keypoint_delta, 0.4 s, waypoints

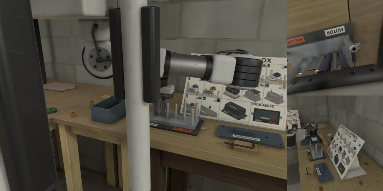R 66 360 881, -1 100 0, -91 -1 42, 24. Base. Camera 399, 0 31 95, 100 1 0

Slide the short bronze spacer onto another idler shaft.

R493420501507501496491500504
